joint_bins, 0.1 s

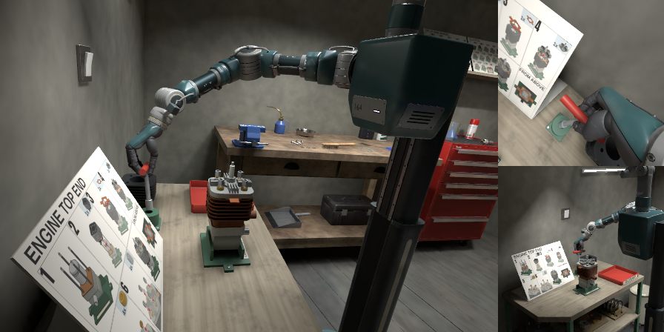R joints 90 40 -117 73 -82 34 -159, 652 -166 965, -19 15 -97, 95 26 -15, 2, tips 16 36 124, 22 56 126, 4 51 125, -13 48 122, -28 51 109. Torso joints 817. Base. Camera 574 645 1265, -26 -92 -30, -97 23 12

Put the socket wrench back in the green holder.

127 127 129 126 129 128 127 0 128 128 128 128 128 128 128 128 128 128 128 128 128 128 128 128 128 128 128
